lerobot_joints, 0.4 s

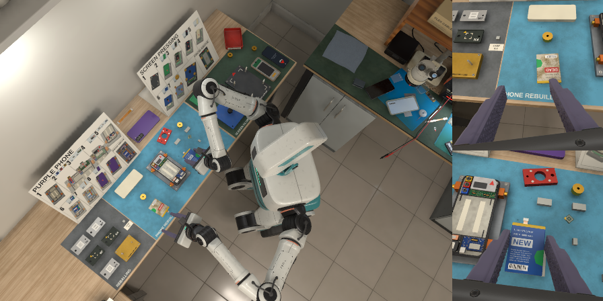R joints 123 21 -112 127 -89 96 148, 393 -173 849, 39 -45 -80, -76 -66 0, 54. L joints 116 49 -109 113 -95 49 32, 544 111 886, 51 -39 -77, -60 -80 0, 67. Torso joints 195. Base. Camera 476 314 2499, -14 -28 -95, -97 22 8
{"right_j1.pos": 123.0, "right_j2.pos": 20.8, "right_j3.pos": -111.8, "right_j4.pos": 127.3, "right_j5.pos": -89.1, "right_j6.pos": 96.3, "right_j7.pos": 148.4, "right_grip.pos": 42, "left_j1.pos": 115.5, "left_j2.pos": 48.9, "left_j3.pos": -108.8, "left_j4.pos": 113.3, "left_j5.pos": -94.5, "left_j6.pos": 48.8, "left_j7.pos": 32.4, "left_grip.pos": 52, "t1.pos": 195.5, "forward.pos": 0.0, "left.pos": 0.0, "turn_left.pos": 0.0}

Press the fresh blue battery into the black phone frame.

{"right_j1.pos": 120.1, "right_j2.pos": 16.5, "right_j3.pos": -114.3, "right_j4.pos": 109.0, "right_j5.pos": -92.9, "right_j6.pos": 93.5, "right_j7.pos": 135.0, "right_grip.pos": 34, "left_j1.pos": 115.7, "left_j2.pos": 48.9, "left_j3.pos": -108.7, "left_j4.pos": 113.2, "left_j5.pos": -94.3, "left_j6.pos": 48.9, "left_j7.pos": 32.3, "left_grip.pos": 52, "t1.pos": 194.2, "forward.pos": -0.1, "left.pos": 0.0, "turn_left.pos": 0.0}
